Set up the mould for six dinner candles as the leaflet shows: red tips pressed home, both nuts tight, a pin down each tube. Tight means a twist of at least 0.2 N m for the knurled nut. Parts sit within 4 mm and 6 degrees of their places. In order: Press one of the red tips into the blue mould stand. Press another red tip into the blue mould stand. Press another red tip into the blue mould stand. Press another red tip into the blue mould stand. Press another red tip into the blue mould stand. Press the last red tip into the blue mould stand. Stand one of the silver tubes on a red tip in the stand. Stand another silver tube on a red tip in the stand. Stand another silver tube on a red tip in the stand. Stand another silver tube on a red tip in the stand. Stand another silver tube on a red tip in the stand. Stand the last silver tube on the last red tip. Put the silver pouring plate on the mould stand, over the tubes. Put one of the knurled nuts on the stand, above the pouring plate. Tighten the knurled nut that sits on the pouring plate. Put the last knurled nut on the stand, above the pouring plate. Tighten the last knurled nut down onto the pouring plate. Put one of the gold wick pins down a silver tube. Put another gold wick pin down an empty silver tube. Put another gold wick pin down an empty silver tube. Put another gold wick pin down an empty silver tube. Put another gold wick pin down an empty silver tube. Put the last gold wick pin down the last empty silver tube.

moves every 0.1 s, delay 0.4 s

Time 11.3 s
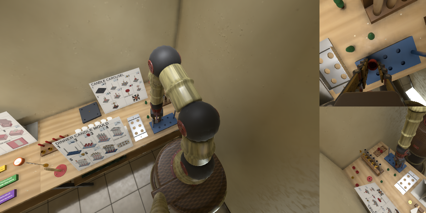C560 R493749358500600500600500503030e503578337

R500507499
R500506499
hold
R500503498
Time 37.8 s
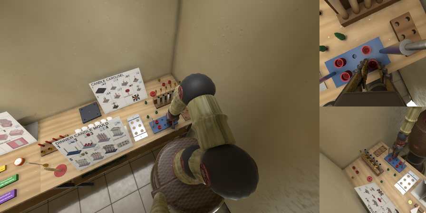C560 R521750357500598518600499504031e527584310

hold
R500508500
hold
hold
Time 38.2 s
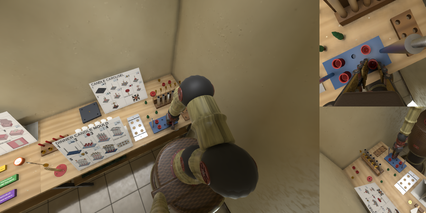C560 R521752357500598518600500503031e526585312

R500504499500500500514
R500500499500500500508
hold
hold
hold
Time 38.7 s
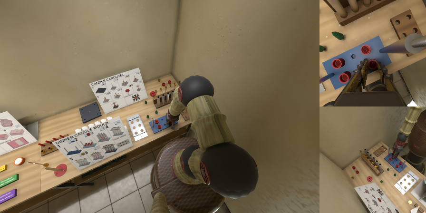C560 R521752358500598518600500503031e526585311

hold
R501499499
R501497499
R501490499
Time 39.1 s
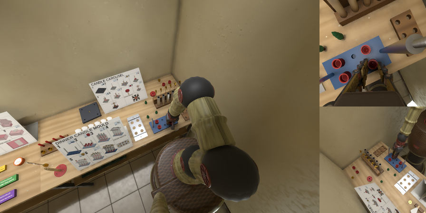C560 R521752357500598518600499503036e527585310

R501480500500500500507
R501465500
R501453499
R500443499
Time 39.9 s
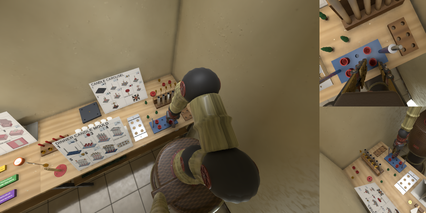C560 R521736356500598518600500503040e527567307

R497444528
R494460546497501500500
R493477560496502500500
R493490567496502500500
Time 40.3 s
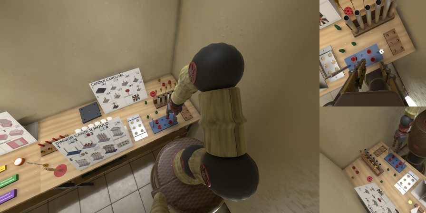C560 R521709358500598518600500503046e529546297

R493495567497502500500
R493499565498502501500
R493502563498502501500
R493508562498502500500
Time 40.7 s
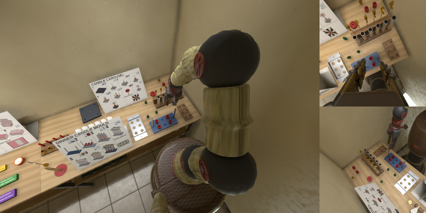C560 R518694379500599514600500501046e528546307

R493513563498502500500
R493518563499502500500
R493521562499502500500
R493525559499502500500
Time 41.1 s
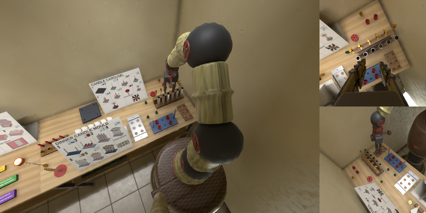C560 R516695402500600509600500499046e526553321

R493527557499502500500
R494529553499502500500
R494530548499502501500
R495538540500502501500
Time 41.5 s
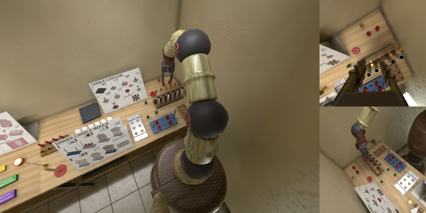C560 R512704432500600503600500495046e523574348

R496549530501501500500
R497557517
R498557506
R499545499
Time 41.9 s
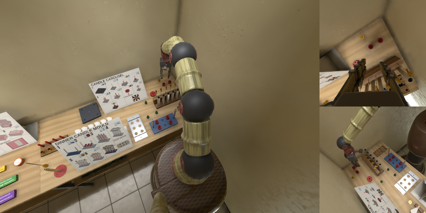C560 R510715452500600499600500493046e522593361

R500530497
R500514499
R500505498
hold
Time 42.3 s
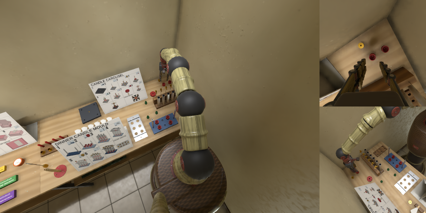C560 R509741460500600499600500492046e521620370

hold
hold
hold
hold
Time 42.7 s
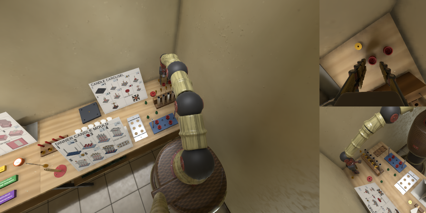C560 R509747461500600500600500492046e521623370

R499497498
hold
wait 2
R500505500
R500511502500500500494
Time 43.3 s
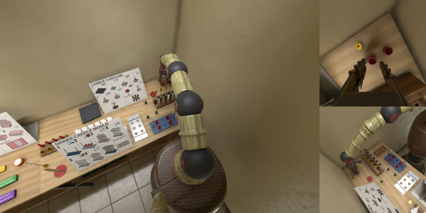C560 R509747461500600500600500492046e521623370

R500516500
R500514500500500500470
R500508498
R500501498
hold
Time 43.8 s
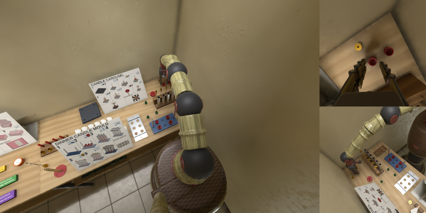C560 R509750461500600500600500492046e521626371

R499498498
Re498502506
Re498501506
R500498498
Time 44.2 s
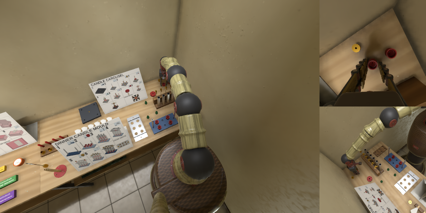C560 R509755461500600499600500492032e521631371

hold
hold
hold
R500490498
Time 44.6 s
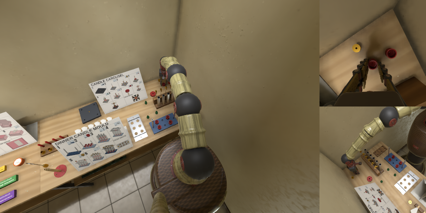C560 R509754462500600500600500492031e521629373

R500479498
R499460499
R499446498
R500435498
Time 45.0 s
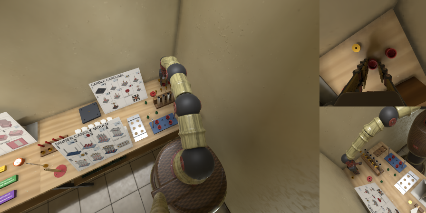C560 R509754461500600500600500492030e521628372

R500432495
R499433487
R498439475499498500500
R498451458499494500500
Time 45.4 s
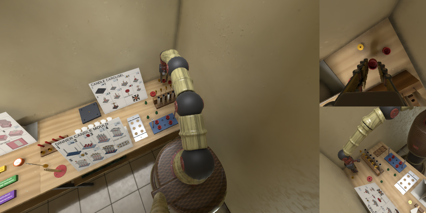C560 R509737461500600501600500492030e521616371

R497464444499491500500
R496475436499490500500
R496482433499490500500
R496489432498490499500
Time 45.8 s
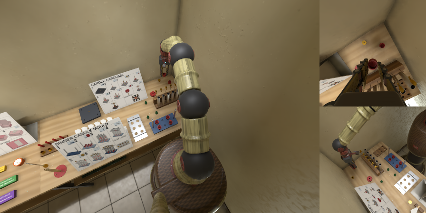C560 R509710452500600501600500496030e522587360

R497495432498490499500
R497500432498490500500
R497505432499490500500
R497511433499490500500
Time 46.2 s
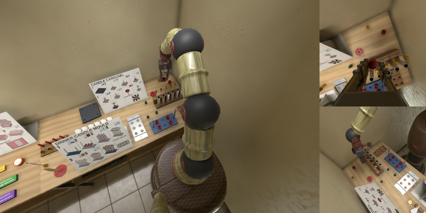C560 R507702429499600502600500508030e521570348

R497515434499490500500
R497519435499490500500
R497523437499491500500
R497531442499491500500
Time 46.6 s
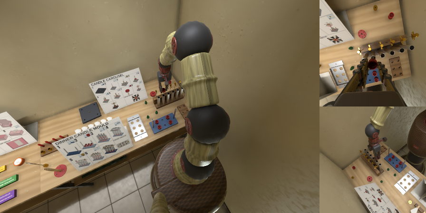C560 R506704398500600501597500525030e521555330

R498540450499492500500e488515510
R499551467499495500500e486529526
R500558484e486539537
R501555494
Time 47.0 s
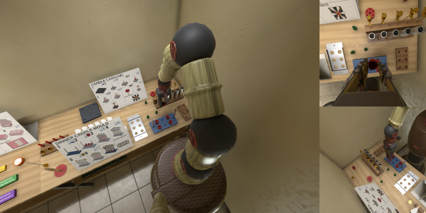C560 R504715372500600501593499538030e518554323

R501543499
R502530498
R502520498
R501510499
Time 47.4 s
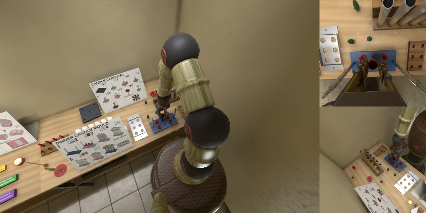C560 R504735363501600499591500542030e514564332

hold
hold
hold
hold
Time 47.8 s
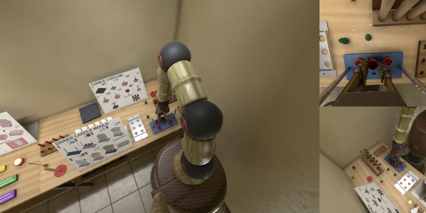C560 R504748362500600500591500542030e511577341

hold
R502499501
hold
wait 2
R501502500
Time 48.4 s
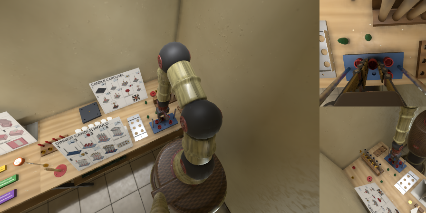C560 R504748363500600500591500542030e511577341

R501506500
R501508500
R500508500
R500509500
R500509500
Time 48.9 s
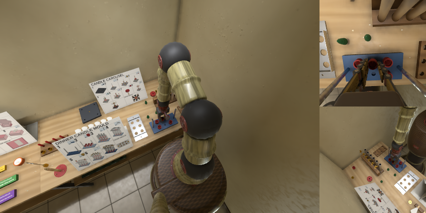C560 R504749363500600500591500542030e511578341

hold
hold
R500503500500500501514
R500500500500500501508
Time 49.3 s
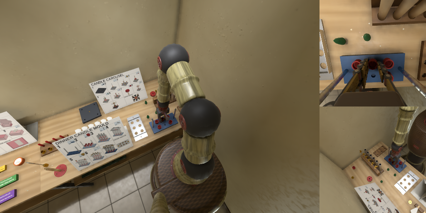C560 R504752364500600500591500542030e510580344

hold
hold
R501498498
R502495498
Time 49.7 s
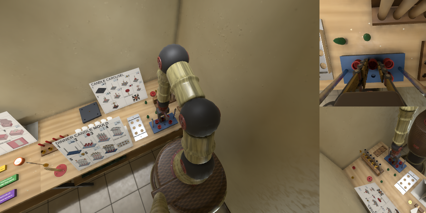C560 R504752364500600499591500542030e510580344

R502490498
R501482499500500500507
R500468500
R500456502
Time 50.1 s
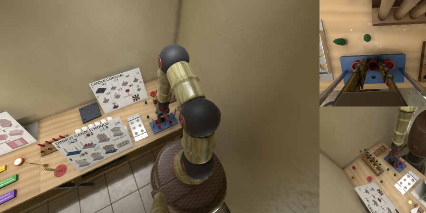C560 R504752363500600500591500542039e511580343

R502447507
R505444516
R507449532500502500500
R509458546499504499500
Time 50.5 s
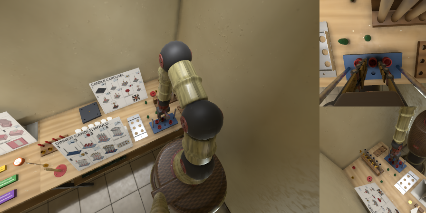C560 R504745363500600500591500542038e512574339

R511465554499505499500
R512468557500504500500
R512471557500504500500
R512473557500504500500
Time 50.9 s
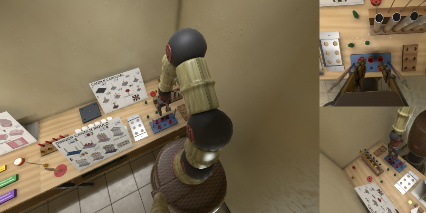C560 R506723371499600501591500541046e518558329

R512479558500504499500
R512485560501504499500
R512493561501504500500
R512499561501504500500
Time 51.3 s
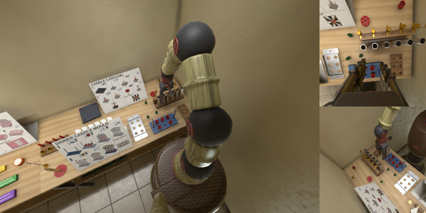C560 R510710394499600500594501535046e522557331

R513507560501504500500
R512512559501503500500
R511518558502503500500
R510521557502504500500
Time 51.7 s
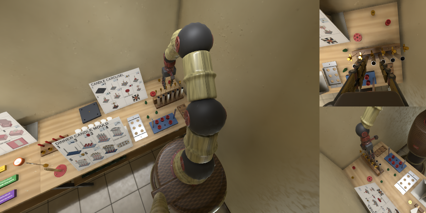C560 R516704423500600499596501529046e526567346

R510526552502504500500
R509530547502504499500
R506540536
R504550524502501500500
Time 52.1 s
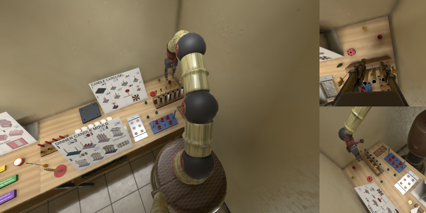C560 R520709445499600498597501525046e527581357

R502555511
R500553503
R499540498
R499526497
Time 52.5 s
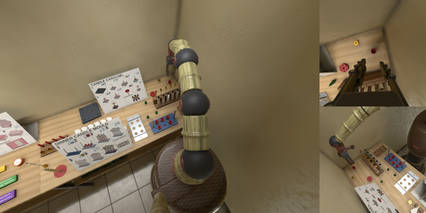C560 R524722465500600498598500520046e529607370

R499511498
hold
hold
R499498498
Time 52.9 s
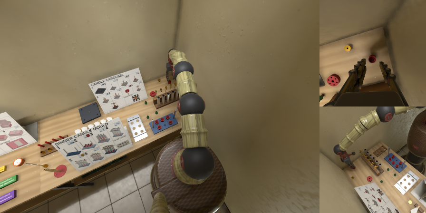C560 R525744468500600499598500519046e530627374

hold
R499504499
R499510501500500500495
R500515500
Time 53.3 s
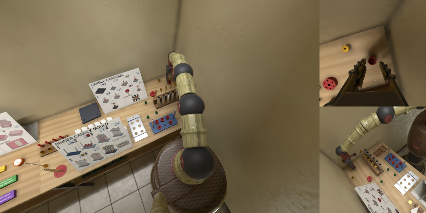C560 R525747468500600500598500519046e530629374

R500514499500500500470
R500509498
R499503497501500500500
hold
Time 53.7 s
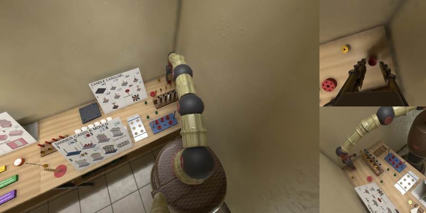C560 R525751469500600499598500519046e530636375

hold
hold
hold
hold
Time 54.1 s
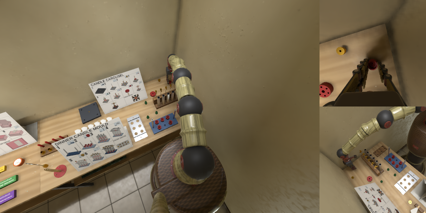C560 R525755469500600500598500519031e529638374

R500490498
R500479498
R500460498
R500446496
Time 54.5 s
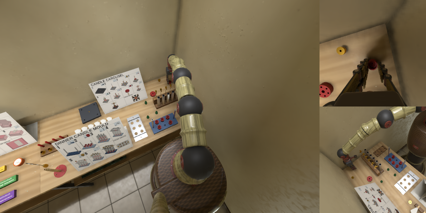C560 R525755469500600500598500519030e529638375

R500435497
R500432495
R498434487
R497439477
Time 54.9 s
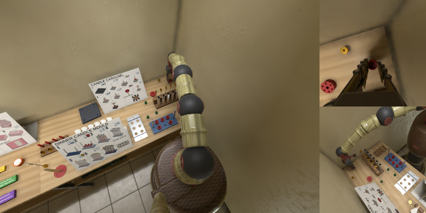C560 R525747469500600500598500519030e530630374

R495452462499498500500
R494464452499497500500
R493475443499496499500
R492479439499496499500
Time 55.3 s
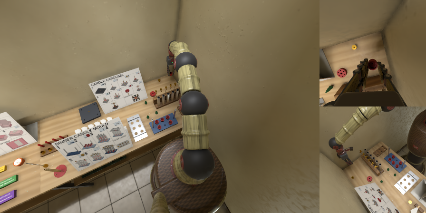C560 R525718466500600501598500519030e529600367

R491485434498497500500
R491489433498497500500
R492495433498496500500
R492500433498496500500
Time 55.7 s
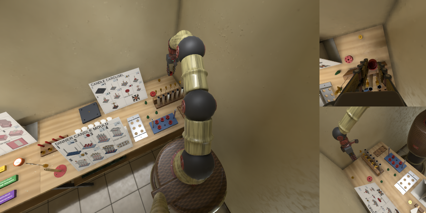C560 R523705449500600502597500523030e528581357

R491507433498496500500
R491513434499496500500
R492519436499496500500
R493523437499497500500
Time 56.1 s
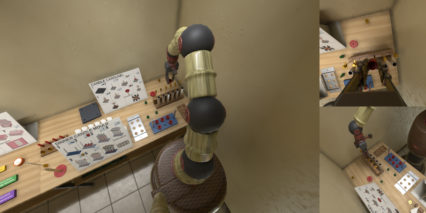C560 R519701423500600501596499528030e527563342

R493527439499497500500
R493530441499496500500
R493532442499496501500
R494533443500497501500
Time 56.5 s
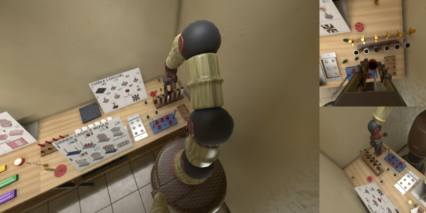C560 R515707393500600501594499534030e524555328

R495536446500497500500
R495540451500497500500
R496542467
R499541486
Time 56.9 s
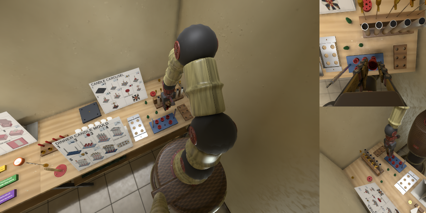C560 R512721368500600500592500539030e521557326

R501534498
R502524500
R501512499
R501503498
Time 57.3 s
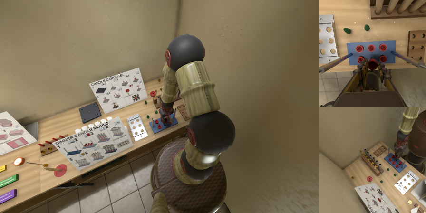C560 R510738352501600500591499542030e515569333

R501499498500499500500
hold
R500499500
R500501500
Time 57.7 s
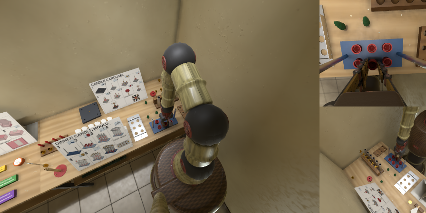C560 R510748351500600500591500542030e514575336

R500503500
R500505500
R500506500
R501507499
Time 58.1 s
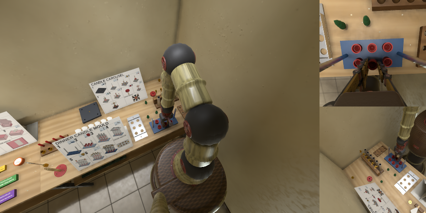C560 R510748351500600500591500542030e514575337

R500508498
R500508498
R500507499
R500506498
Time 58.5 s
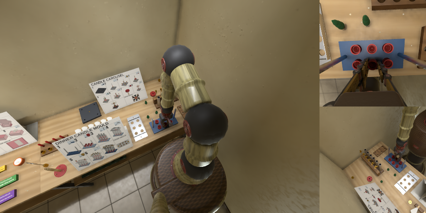C560 R509750352500600500591500542030e514578338

hold
hold
R500503498500500500515
R500500498500500500509
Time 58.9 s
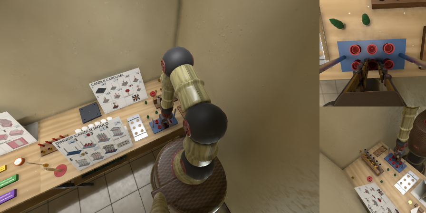C560 R509752352500600500591500542030e513579339

hold
hold
hold
hold
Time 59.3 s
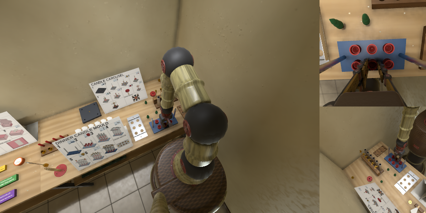C560 R509752352500600500591500542030e513579338

R501498499
R501497499
R501491500
R501484500
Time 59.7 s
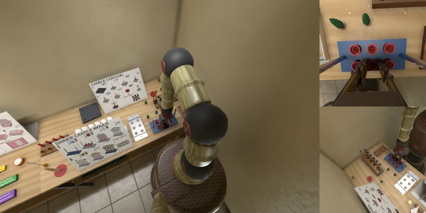C560 R509752352500600500591500542039e514580338

R500472501
R499464505500500500494
R494462523
R489466539
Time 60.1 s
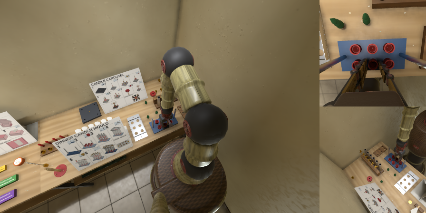C560 R510751351500600500591500542039e514578337

R486468549499501500504
R486469551
R487468550
R487468548
